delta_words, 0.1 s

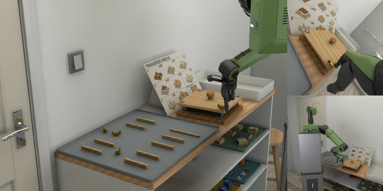R 358 666 1835, 5 100 -4, 18 3 98, 40, tips 15 8 125, 14 81 126, 6 44 74, -10 41 66. Base. Camera 766, -1 31 95, 100 2 0

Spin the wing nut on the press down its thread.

R right 1 down 2 away 10 tipaway 1 tipright 1 open 3t500501500i499506500m500500499r500500500 B500500500
